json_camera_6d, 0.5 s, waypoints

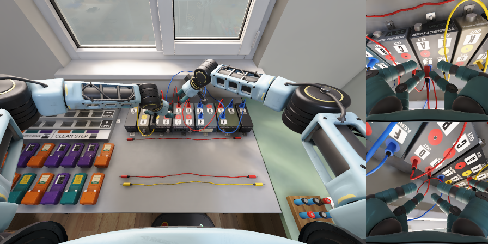R 9 -126 692, -33 21 92, -75 54 -39, 32, tips 19 -24 109, 19 24 109, -19 16 131, -19 -15 131. L -95 -44 668, 7 17 98, -99 -14 9, 32, tips 19 24 109, 19 -24 109, -19 -11 132, -19 12 132. Base. Head 0 53. Camera 637, 0 -60 -80
{"right": {"position": [0.009, -0.126, 0.692], "rotation": [0.575, 0.818, 0.025, -0.747, 0.537, -0.393], "gripper": 0.032, "thumb": [0.019, -0.024, 0.109], "index": [0.019, 0.024, 0.109], "middle": [-0.019, 0.016, 0.131], "ring": [-0.019, -0.015, 0.131]}, "left": {"position": [-0.095, -0.044, 0.668], "rotation": [-0.157, 0.975, -0.155, -0.985, -0.144, 0.091], "gripper": 0.032, "thumb": [0.019, 0.024, 0.109], "index": [0.019, -0.024, 0.109], "middle": [-0.019, -0.011, 0.132], "ring": [-0.019, 0.012, 0.132]}, "base": [0.000, 0.000, 0.000], "head": [0.001, 0.925]}

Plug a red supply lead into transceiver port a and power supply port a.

{"right": {"position": [0.031, -0.116, 0.685], "rotation": [0.565, 0.825, 0.022, -0.754, 0.527, -0.392], "gripper": 0.031, "thumb": [0.019, -0.025, 0.109], "index": [0.019, 0.024, 0.109], "middle": [-0.019, 0.016, 0.130], "ring": [-0.019, -0.016, 0.131]}, "left": {"position": [-0.088, -0.032, 0.698], "rotation": [-0.169, 0.977, -0.127, -0.983, -0.158, 0.092], "gripper": 0.032, "thumb": [0.019, 0.024, 0.109], "index": [0.019, -0.024, 0.109], "middle": [-0.019, 0.002, 0.126], "ring": [-0.020, -0.002, 0.127]}, "base": [-0.001, 0.000, 0.000], "head": [0.001, 0.925]}
